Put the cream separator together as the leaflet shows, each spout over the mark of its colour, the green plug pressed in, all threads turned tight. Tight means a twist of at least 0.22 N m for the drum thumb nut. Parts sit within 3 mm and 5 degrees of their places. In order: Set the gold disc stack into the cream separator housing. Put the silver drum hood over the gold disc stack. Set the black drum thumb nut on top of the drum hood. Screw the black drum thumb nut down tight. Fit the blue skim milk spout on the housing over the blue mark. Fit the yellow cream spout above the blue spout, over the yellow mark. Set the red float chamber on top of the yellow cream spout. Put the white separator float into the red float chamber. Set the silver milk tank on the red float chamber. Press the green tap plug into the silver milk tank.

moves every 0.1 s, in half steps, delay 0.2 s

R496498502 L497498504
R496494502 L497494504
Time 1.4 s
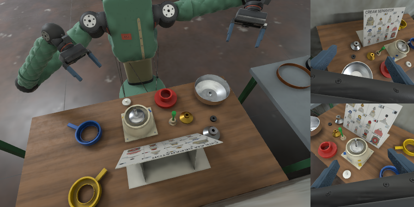C557 R423637381563560451450482415110e296689415 L589619399472561426405496532110e647637546

R497488504e504494498 L497486504e504502485
R499478503e502482499 L498476501e503488488
R498466501e502472499 L499466503e503476488
R496458502e504466498 L497460504e504474485
R497450504e505458496 L497448504e504472480
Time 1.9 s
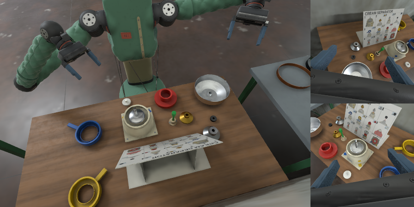C557 R423633381563560451450482415110e296684415 L590614399472561426405496532110e647633546

R497444504e505454491 L496442502e507480472
R498452501e505460496 L496452502e505480478
R498458501e504462498 L499456503e504474485
R496456502e502462499 L499454503e503470488
R496458502e502464499 L497458504e502472486
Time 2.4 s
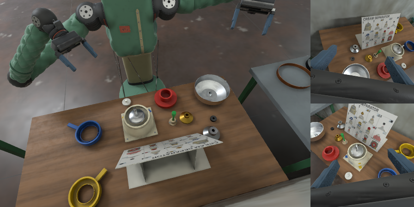C557 R423620381563560451450482415110e297672414 L589601398472561426405496532110e647622545

R496458502e504466498 L497458504e503476483
R496454502e504462498 L497454504e503472483
R499454503e504460498 L499454503e504468485
R499456503e502462499 L497456504e502468486
R496454502e502460499 L497452504e502466486
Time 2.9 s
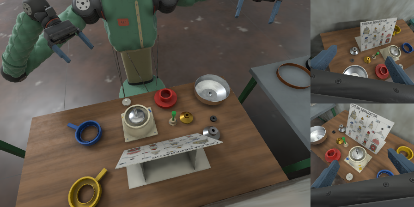C557 R423608381563560451450482415110e297660414 L589590399472561426405496532110e647611545

R496456502e502462499 L497454504e504470485
R496456502e504462498 L497456504e504470485
R497456504e504462498 L497454504e504468485
R497454504e504460498 L497454504e504468485
R496456502e502460499 L497454504e504468485
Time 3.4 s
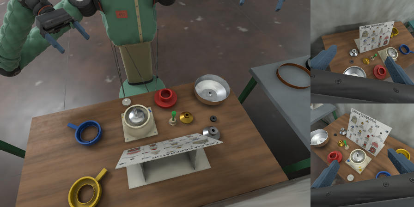C557 R423596381563560451450482415110e297648414 L589578399472561426405496532110e647599545

R496458502e504464498 L497456504e503472483
R496458502e504464498 L499458503e503474483
R499460503e502466499 L496460502e503468488
R497466504e500470504 L496468502e500460496
R496476502e500480504 L497476504e500472496
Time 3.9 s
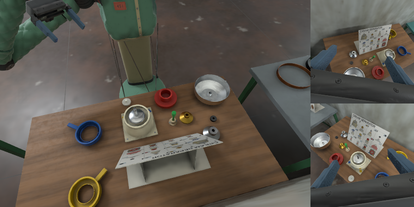C557 R423585381563560451450482415110e296637414 L589567398472561426405496532110e647587545

R496488502e501492502 L498486505e502496490
hold
hold
hold
hold
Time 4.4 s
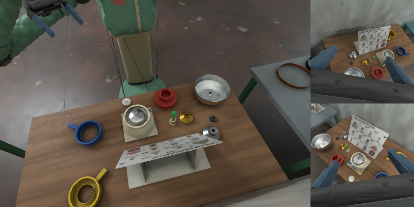C557 R423582381563560451451482415110e296634415 L590564399472561426405496532110e646581547

L487514500500500500460
L474536492502498499500
L465560486503498496500
L456578481505498496500
L452590478505496497500
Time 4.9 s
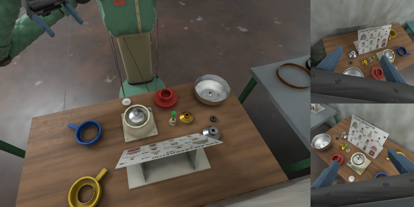C557 R423582381563560451450482415110e296634415 L585572396473562426405496531070e647583545

L452592478505496497500
L452592483505496497500
L451596486505496497500
L453596485505496497500
L455598484507496497500
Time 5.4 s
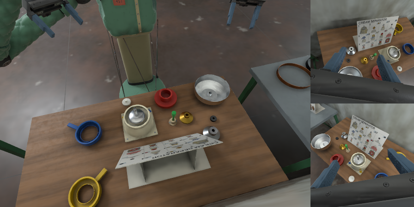C557 R423582380563560451450482415110e296634415 L573598390477567429404497528070e649595533

L456600486507496497500
L458598487507496497500
L458600487507494497500
L459600488507494497500
L459600488507496497500
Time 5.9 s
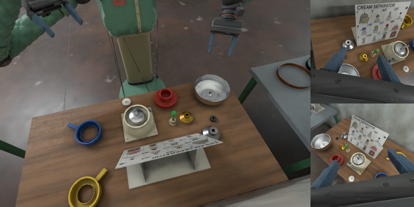C557 R423582380563560451450482415110e296633415 L561627385482572433403497523070e648615518

L462598489507496497500
L463602491507494497500
L464600490507494497500e475574457
L466602489507496497500
L468604489507496497500
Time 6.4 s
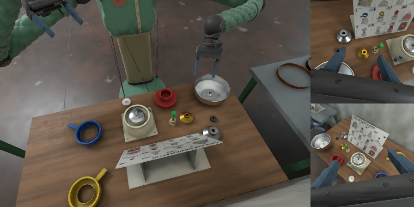C557 R423582380563560451450482415110e296633415 L551655381487577437402499519070e643635506

L471602490507496497500
L470600488506496499500
L471604485506496499500
L474602483505496497500e463564473
L479596479504496498500e463558473
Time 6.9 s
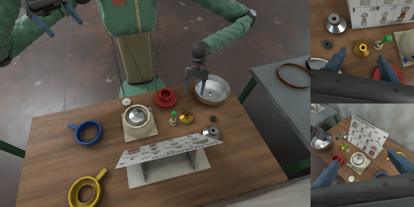C557 R423582380563560451450482415110e296633415 L543685377491581442401499515070e634655499

L484590475504496498500e464556475
L489570477504498498500
L495542480
L498518490
hold
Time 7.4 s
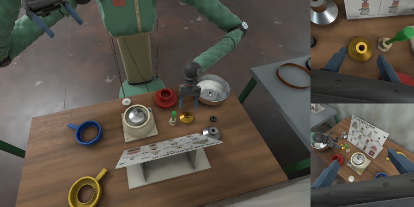C557 R423582380563560451450482415110e296633415 L539707370493583445401500513070e627667495

L501496502
hold
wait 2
L501496502
L501494502
hold
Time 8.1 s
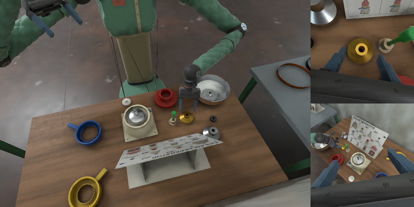C557 R422582380563560451450482415110e296634415 L539707370493583445401500513070e626667494

hold
hold
L500508496
L499520489500498500500
L497526484
L498528481
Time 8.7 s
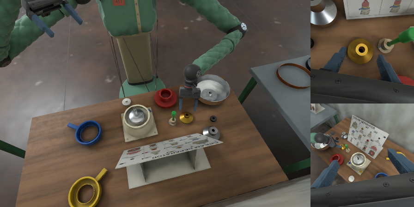C557 R422582380563560451450482415110e296633415 L539709369493583445401500513070e625668494

L499524485
L500516491
L498506496
hold
hold
